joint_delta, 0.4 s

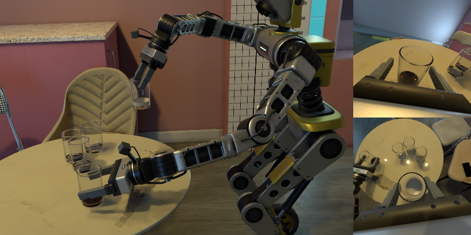R joints 107 -17 -94 46 -95 72 -134, 569 169 968, 51 18 -84, 34 -94 0, 63. L joints 44 35 -11 40 96 -27 113, 701 487 784, 96 -7 -25, -7 -100 0, 93. Torso joints 281. Camera 499 1330 1287, -4 -93 -36, -100 5 -3

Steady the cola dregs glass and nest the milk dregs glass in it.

R501501500501500500501490 L500500500500500500500461
